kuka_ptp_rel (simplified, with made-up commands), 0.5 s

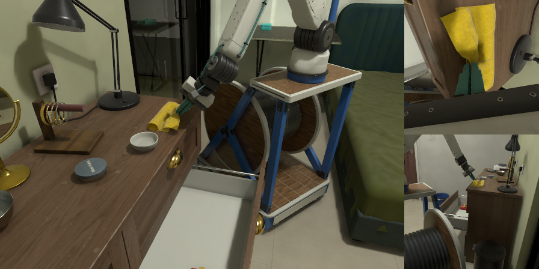R joints 80 38 107 -73 37 25, 221 -692 471, -51 -41 -76, -50 -57 65, 2. Camera 1008 -1122 912, -71 47 -52, 56 83 0

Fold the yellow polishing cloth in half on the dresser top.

PTP_REL {A1 0.02, A2 -1.67, A3 -2.03, A4 20.38, A5 0.93, A6 -19.35}
GRIP(0.3)
